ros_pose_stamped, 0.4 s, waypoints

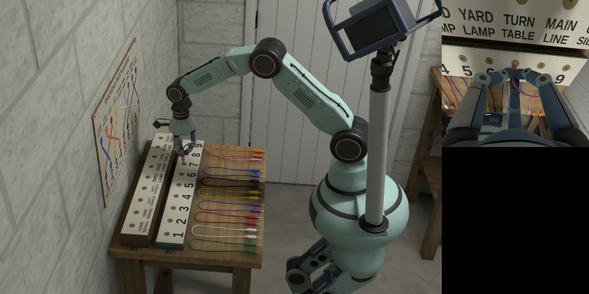R 541 -124 87, -3 3 -100, -42 -91 -1, 2, tips 0 -13 147, 6 2 145, -7 3 147. Base. Camera 269 1469 1239, 7 -82 -57, -100 -9 2
pose: {position: {x: 0.5406, y: -0.1241, z: 0.0873}, orientation: {x: -0.976, y: 0.215, z: 0.020, w: 0.011}}
gripper: {position: 0.0023}
thumb: {thumb_x: 0.0000, thumb_y: -0.0130, thumb_z: 0.1472}
index: {index_x: 0.0062, index_y: 0.0019, index_z: 0.1453}
middle: {middle_x: -0.0075, middle_y: 0.0026, middle_z: 0.1465}
base: {forward: 0.0000, left: 0.0000, turn_left: 0.000}

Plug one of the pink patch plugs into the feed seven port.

pose: {position: {x: 0.5356, y: -0.1262, z: 0.0786}, orientation: {x: -0.978, y: 0.209, z: 0.016, w: 0.013}}
gripper: {position: 0.0000}
thumb: {thumb_x: 0.0000, thumb_y: -0.0042, thumb_z: 0.1430}
index: {index_x: 0.0030, index_y: -0.0016, index_z: 0.1430}
middle: {middle_x: -0.0037, middle_y: -0.0023, middle_z: 0.1433}
base: {forward: -0.0003, left: 0.0002, turn_left: 0.000}
